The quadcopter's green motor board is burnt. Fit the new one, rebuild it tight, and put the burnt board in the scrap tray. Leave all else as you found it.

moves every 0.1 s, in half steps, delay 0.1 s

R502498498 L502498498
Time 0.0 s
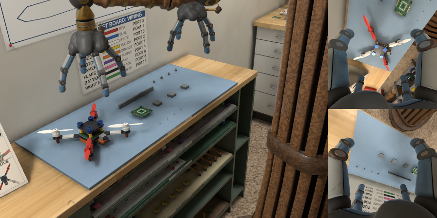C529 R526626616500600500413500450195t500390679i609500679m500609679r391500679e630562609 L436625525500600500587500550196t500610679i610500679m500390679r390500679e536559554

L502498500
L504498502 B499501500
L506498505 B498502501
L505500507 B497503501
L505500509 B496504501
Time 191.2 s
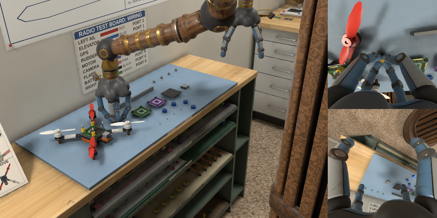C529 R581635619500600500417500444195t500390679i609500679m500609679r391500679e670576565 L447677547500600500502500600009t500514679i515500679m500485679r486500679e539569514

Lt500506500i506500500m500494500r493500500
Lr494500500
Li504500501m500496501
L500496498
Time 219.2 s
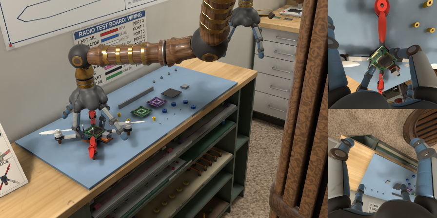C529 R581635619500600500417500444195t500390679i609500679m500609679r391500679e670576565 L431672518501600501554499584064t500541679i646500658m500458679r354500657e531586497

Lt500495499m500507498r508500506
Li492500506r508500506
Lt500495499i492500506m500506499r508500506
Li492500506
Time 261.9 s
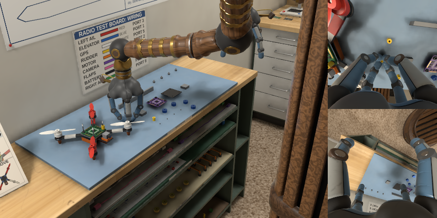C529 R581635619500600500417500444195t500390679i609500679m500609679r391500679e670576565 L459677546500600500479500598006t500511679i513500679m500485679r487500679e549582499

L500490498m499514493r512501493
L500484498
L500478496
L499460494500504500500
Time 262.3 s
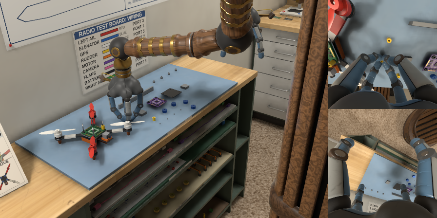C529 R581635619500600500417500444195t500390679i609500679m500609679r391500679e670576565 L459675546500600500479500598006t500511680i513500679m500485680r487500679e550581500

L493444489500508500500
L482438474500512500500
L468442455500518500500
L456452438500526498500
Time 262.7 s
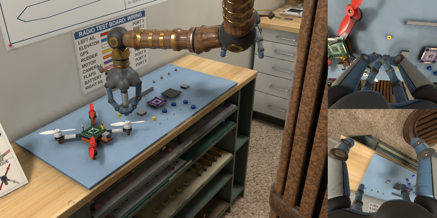C529 R581635619500600500417500444195t500390679i609500679m500609679r391500679e670576565 L457665543500600500484500599006t500511680i513500679m500485680r487500679e552581500

L447464427500530498500
L441480420500534500500
L441490418500536500500
L445496421500534498500
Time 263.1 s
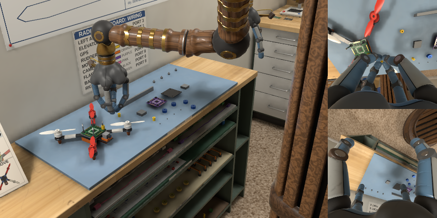C529 R581635619500600500417500444195t500390679i609500679m500609679r391500679e670576565 L445656527500600500510500599006t500511680i513500679m500485680r487500679e543588494

L450500429500530500500
L459500442500522500500
L468500453500516500500
L479502468500510500500
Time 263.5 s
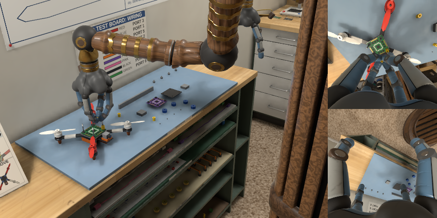C529 R581635619500600500417500444195t500390679i609500679m500609679r391500679e670576565 L436656514500600500529500596006t500511680i513500679m500485680r487500679e537591489

L488504481500506500500
L495502489
hold
hold
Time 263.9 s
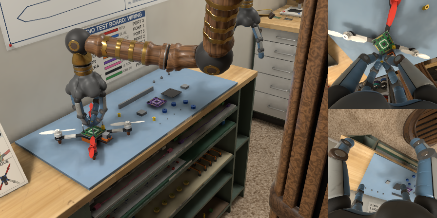C529 R581635619500600500417500444195t500390679i609500679m500609679r391500679e670576565 L433657510501600500534500594006t500511680i513500679m500485680r487500679e534593487

hold
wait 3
L498502498
L500506500
L500508500t500491495i488498493m499515491
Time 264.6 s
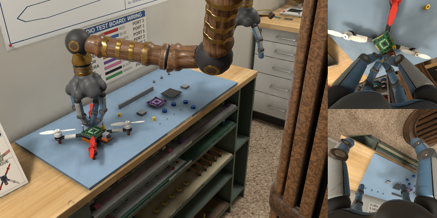C529 R581635619500600500417500444195t500390679i609500679m500609679r391500679e670576565 L432657510500600500534500594006t500511680i513500679m500485680r487500679e534593487

L500510498
L500510496
L500510498
L500506498
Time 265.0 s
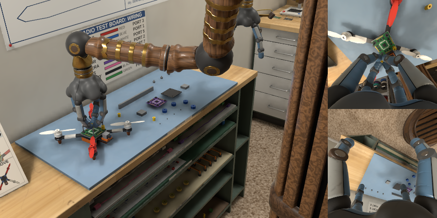C529 R581635619500600500417500444195t500390679i609500679m500609679r391500679e670576565 L433660510501600500534500594006t500511680i513500679m500486679r487500679e534593487

L498504498
hold
hold
hold
L500502496
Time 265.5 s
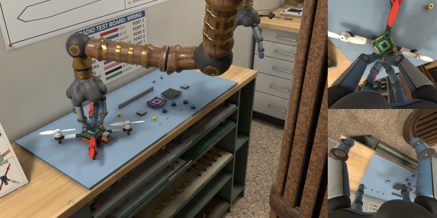C529 R581635619500600500417500444195t500390679i609500679m500609679r391500679e670576565 L432660510501600500534500594006t500511680i513500679m500486679r487500679e533593487

L500508496
L500516498
L500522498
L500524498
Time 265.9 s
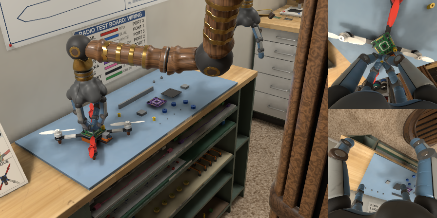C529 R581635619500600500417500444195t500390679i609500679m500609679r391500679e670576565 L432662510500600500534500594006t500511680i513499679m500486679r487500679e534594486

L500524498t500493496i491500495m500511494r509501495
L500518498t500498499i497500498m500504498r503500498
L500510498t500501500i501500500m500499500r499500500
Lt500501500i501500500m500499500r499500500
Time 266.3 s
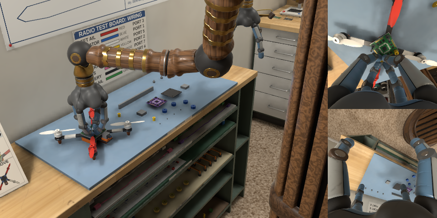C529 R581635619500600500417500444195t500390679i609500679m500609679r391500679e670576565 L432667510501600500534500594007t500511680i513500679m500485680r487500679e533594485

Lt500502500i502500500m500499500r498500500
L500500496t500502500i502500500m500498500r498500500
Lt500507499i505500499m500495499r495500499
Li505500500m500495499r495500500
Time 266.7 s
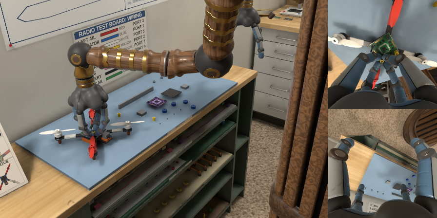C529 R581635619500600500417500444195t500390679i609500679m500609679r391500679e670576565 L433668510500600500534500594012t500514680i516500679m500482680r484500679e533594485

Li503500500m500498499r497500500
Lm500501500
hold
L498498498i501501501
L498494498
L500486498i501501501
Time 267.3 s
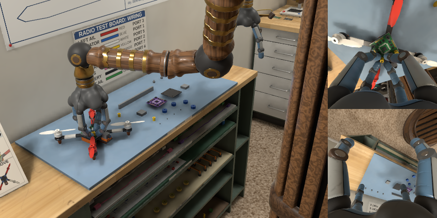C529 R581635619500600500417500444195t500390679i609500679m500609679r391500679e670576565 L432667510500600500534500594019t500520679i519499679m500481679r480500679e533594485

L500478498i501501500
L500466498
L500452496t500501500m500499500r499500500
L505454509500502500500i501500500m500498500
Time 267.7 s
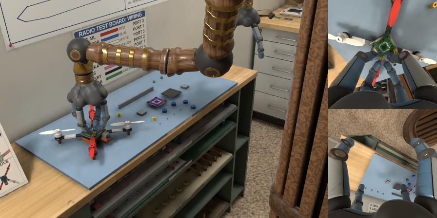C529 R581635619500600500417500444195t500390679i609500679m500609679r391500679e670576565 L432663510500600500534500594019t500520679i520500679m500481679r480500679e534594486

L509464529500506500500
L517480552500514500500m500499500
L524496570500522500500
L529506581500532500500
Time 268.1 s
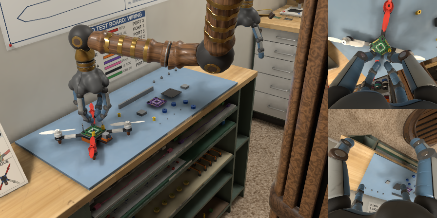C529 R581635619500600500417500444195t500390679i609500679m500609679r391500679e670576565 L435655519500600500541500591022t500520679i521500679m500479679r480500679e535591490

L530508585500540500500
L530512585500548500500
L530520585502552500500
L529526581502550500500
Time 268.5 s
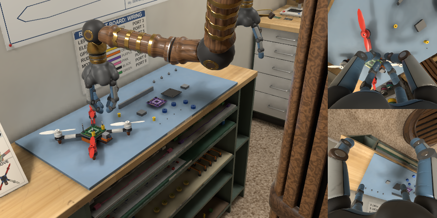C529 R581635619500600500417500444195t500390679i609500679m500609679r391500679e670576565 L441657536500600499564500577022t500520679i521500679m500479679r480500679e535590491

L525530573502546500500
L521528560504536500500
L516524546504526498500
L511516531502518500500
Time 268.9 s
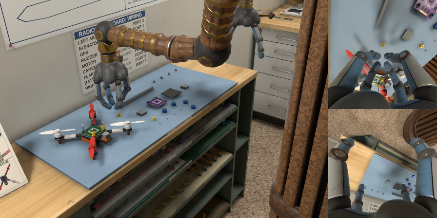C529 R581635619500600500417500444195t500390679i609500679m500609679r391500679e670576565 L447663552500600499586500551022t500520679i521500679m500479679r480500679e533589493

L506508517502510500500
L503504506
hold
hold
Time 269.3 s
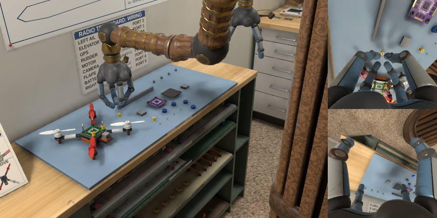C529 R581635619500600500417500444195t500390679i609500679m500609679r391500679e670576565 L449666558500600500590500543022t500520679i521500679m500479679r480500679e532588495

hold
hold
L500504498
L500510498
L500522496
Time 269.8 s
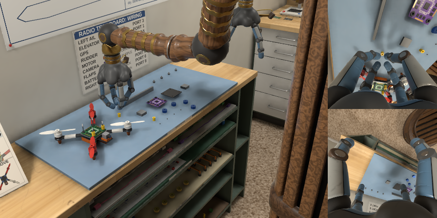C529 R581635619500600500417500444195t500390679i609500679m500609679r391500679e670576565 L449667558500600500590500543022t500520679i521500679m500479679r480500679e532588494

L500532496
L498536498e491496505
L500532498t500497500i497500500m500503500r503500500e491494507
L500524498t500495500i494500500m500505500r505500500
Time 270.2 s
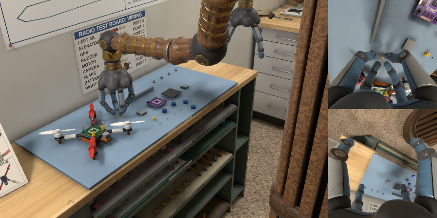C529 R581635619500600500417500444195t500390679i609500679m500609679r391500679e670576565 L449674558501600500590499543022t500520679i521500679m500479679r480500679e530588494

L500514498t500495500m500505500
Lt500495500i494500500m500506500r505500500
L500500496t500495500i494500500m500506500r505500500
Lt500495500i494500500m500506500r505500500
